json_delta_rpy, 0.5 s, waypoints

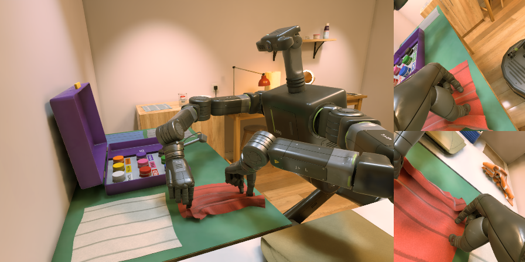R 578 149 16, 0 1 -100, 1 100 1, 16, tips 15 20 124, 16 59 127, 6 43 74, -10 40 67, -22 39 60. L 392 157 15, 0 -1 -100, 0 100 -1, 18, tips 15 -18 125, 16 -59 126, 6 -44 75, -10 -40 66, -21 -39 60. Base. Camera 719 739 440, -28 -91 -31, -95 31 -4

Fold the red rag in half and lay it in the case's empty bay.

{"right": {"position": {"x": -0.4, "y": -1.4, "z": -2.1}, "rotation": {"roll": 0.0, "pitch": 0.5, "yaw": 0.1}, "grip": 0.10, "thumb": {"thumb_x": 0.3, "thumb_y": 3.0, "thumb_z": -0.1}, "index": {"index_x": 1.2, "index_y": -10.9, "index_z": -2.4}, "middle": {"middle_x": 0.0, "middle_y": 0.2, "middle_z": 0.1}, "ring": {"ring_x": 0.0, "ring_y": 0.1, "ring_z": 0.3}, "little": {"little_x": 0.5, "little_y": 0.3, "little_z": 0.3}}, "left": {"position": {"x": -0.3, "y": 0.0, "z": -2.1}, "rotation": {"roll": 0.0, "pitch": -0.1, "yaw": -0.4}, "grip": 0.00, "thumb": {"thumb_x": 0.9, "thumb_y": -22.6, "thumb_z": -5.3}, "index": {"index_x": 2.5, "index_y": 16.4, "index_z": -7.0}, "middle": {"middle_x": 0.0, "middle_y": -0.1, "middle_z": -5.5}, "ring": {"ring_x": 0.0, "ring_y": 0.1, "ring_z": -5.1}, "little": {"little_x": 0.4, "little_y": 0.0, "little_z": -3.8}}, "base": {"forward": -0.1, "left": 0.2, "turn_left": 0.0}}
